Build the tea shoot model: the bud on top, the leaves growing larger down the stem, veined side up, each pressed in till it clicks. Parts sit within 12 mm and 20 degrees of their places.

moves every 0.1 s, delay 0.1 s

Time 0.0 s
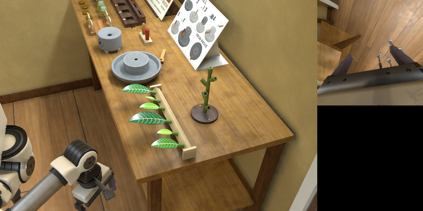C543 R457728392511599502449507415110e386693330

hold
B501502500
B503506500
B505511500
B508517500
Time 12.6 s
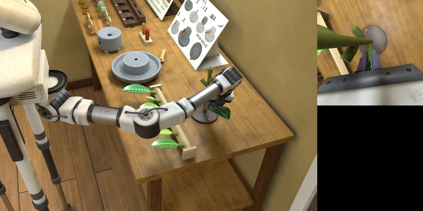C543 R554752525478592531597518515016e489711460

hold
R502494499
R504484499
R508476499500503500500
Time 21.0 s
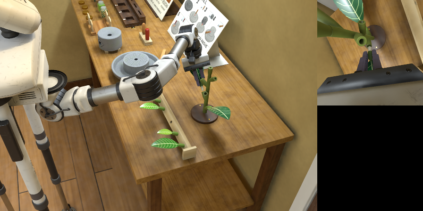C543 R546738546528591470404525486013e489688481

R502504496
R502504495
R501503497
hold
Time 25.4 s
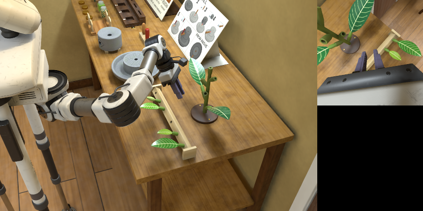C543 R522728512546585476476485404020e470678439

R499506475494483503500
R499507475494483503500
R499508475494483502500
R499509475493483502500
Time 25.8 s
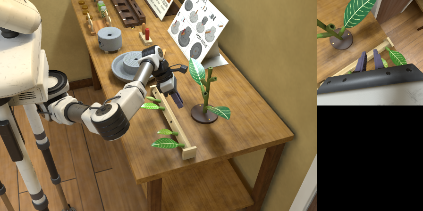C543 R522731501549585480502476403020e462681427

R499510476493482503500
R499511477493482503500
R499513477494483502500
R499515478494483502500
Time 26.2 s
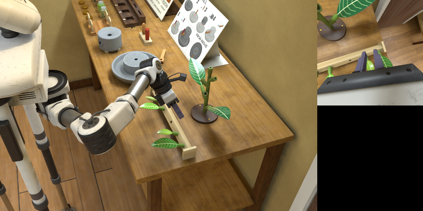C543 R521735492550585483525468409020e455684420

R500517481494483503500
R500520484493483503500
R501523486494484502500
R502525487496488501500
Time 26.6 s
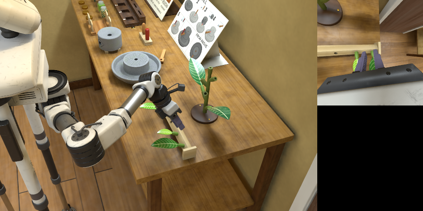C543 R521743484550586488548461421020e447689413

R502521491497492501500
R501511496
hold
hold
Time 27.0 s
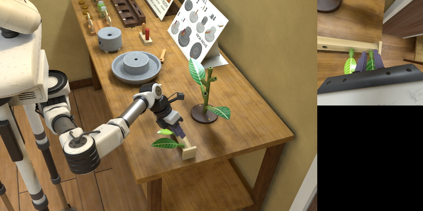C543 R522750481550586490556459428020e444693410

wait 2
R501508497
R502515494499501500500
R502517493
R502515494
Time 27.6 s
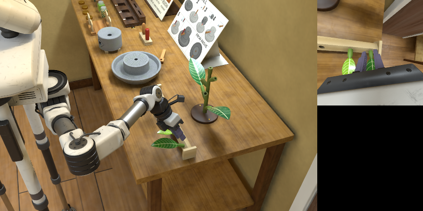C543 R523754479550586488555458428020e444695409

R502512495
R502509496
R501506498
hold
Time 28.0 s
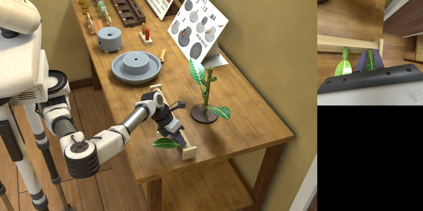C543 R523759477550586488555458428020e444697408

hold
R500500500500500500480
hold
hold
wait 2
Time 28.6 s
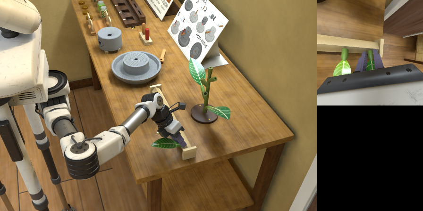C543 R524759477550586488555458428014e444698409

hold
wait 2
R494495498
R489490496
R489484500499497500500
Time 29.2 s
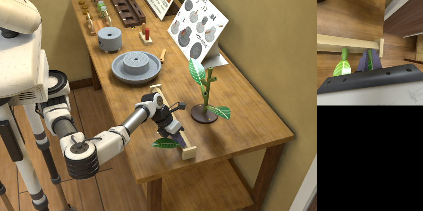C543 R522758477550586488555458428014e442696408

R495481507499493501500
R506476518499488502500
R514473526498483502500
R518472530498481502500
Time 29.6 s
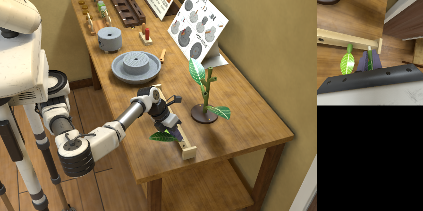C543 R522749481550587493565458436014e444692410

R519472531498481502500
R521473531498481502500
R522474531498481502500
R523478533499481502500
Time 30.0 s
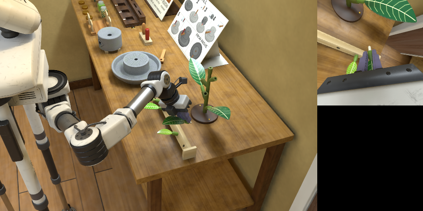C543 R530737495547588504581459459014e454688417

R523481534499481502500
R522484536498481502500
R521486537498482501500
R519491535499485501500
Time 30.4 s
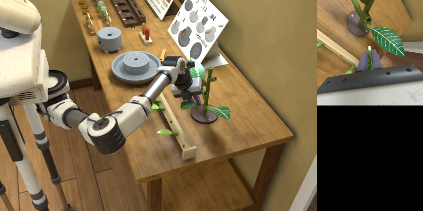C543 R540729510541590515591462485014e466688428

R517495530499488501500
R510498518
R503499506500498500500
R500499500
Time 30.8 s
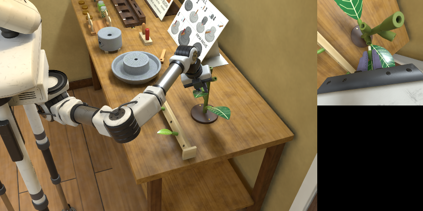C543 R545727520537591519593463498014e472688435

hold
hold
R501502502503500500500
R502504504505499500500
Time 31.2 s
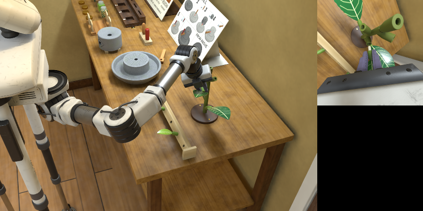C543 R545727520537591519593463498014e472688435

R502506505
R502505505
R502505506
R502505505
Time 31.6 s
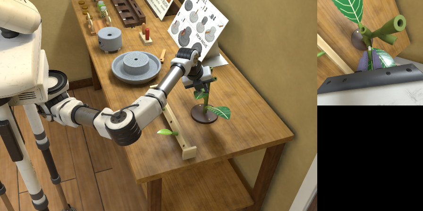C543 R546729522537590524593463497014e473691435

R502504503
R501501501
hold
hold
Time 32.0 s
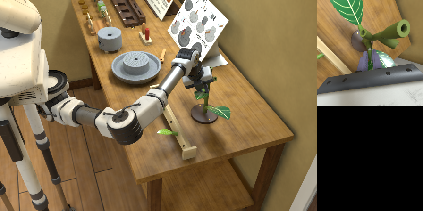C543 R547730524537590524593463497014e474691436

hold
hold
R500500499
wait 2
R502504504
R504509508
R505510510
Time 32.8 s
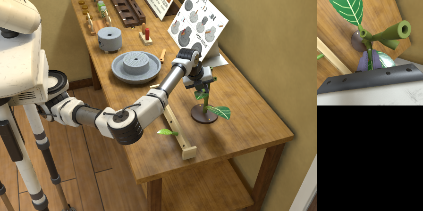C543 R547731525537590524593463497014e474692436

R504509509
R505511510
R505511509
R502505503
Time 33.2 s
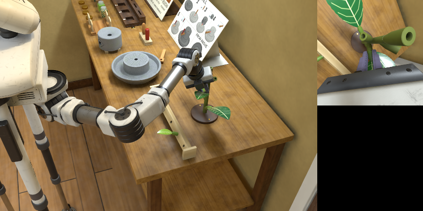C543 R548732526536590522593463497014e476692438

R500499497
R499497496
R499496495
hold
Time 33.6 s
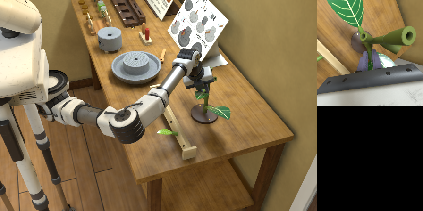C543 R548732526536590524593463498014e475692437

hold
R499496496500501500510
hold
hold
hold
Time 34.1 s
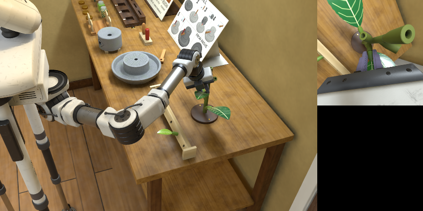C543 R547731525536590524593463497024e474692436

R498493498
R494483500
R489478502501503500500
R484482504503508501500
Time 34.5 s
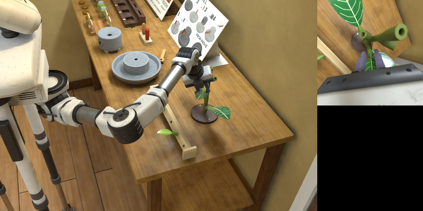C543 R546726525537590524593463496024e473689436

R479488505505513502500
R474493504507517503500
R471497503507518503500e490495490
R470501503507518503500
